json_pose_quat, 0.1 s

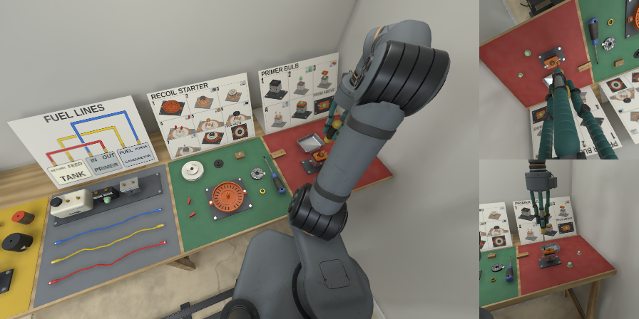R 546 30 241, -1 0 -100, -86 51 0, 31. Camera 5 192 772, 51 18 -84, 33 -94 0
{"arm": {"position": [0.546, 0.030, 0.241], "rotation": [0.004, 0.494, -0.870, 0.000], "gripper": 0.031}}

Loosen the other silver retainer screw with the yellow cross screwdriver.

{"arm": {"position": [0.547, 0.030, 0.239], "rotation": [0.003, 0.702, -0.713, 0.001], "gripper": 0.015}}
